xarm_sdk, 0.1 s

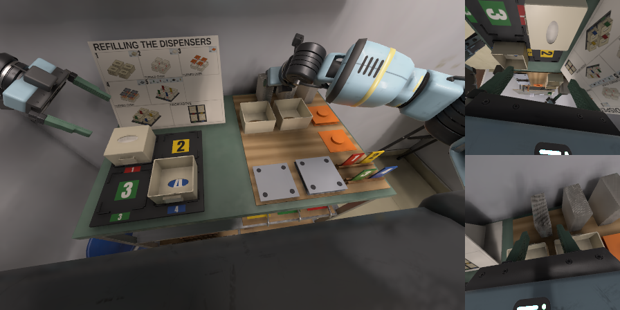R 702 -237 990, 77 -2 -64, -2 -100 0, 56. L 543 292 1042, 0 -64 -77, 98 -14 12, 110. Base. Head -8 55. Camera 184 -10 1303, 57 -8 -82, -14 -99 0
right.set_servo_cartesian([702.4, -237.0, 989.5, 179.8, -50.0, -0.9])
right.set_gripper_position(430)
left.set_servo_cartesian([543.3, 292.4, 1041.6, 171.1, 38.9, 76.2])
left.set_gripper_position(850)
base.move(0.0, 0.0, 0.0)
head.move(-7.9, 54.9)

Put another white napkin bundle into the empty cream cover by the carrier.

right.set_servo_cartesian([718.4, -237.3, 973.4, 179.7, -50.5, -0.3])
left.set_servo_cartesian([543.3, 292.3, 1041.6, 171.1, 38.9, 76.2])
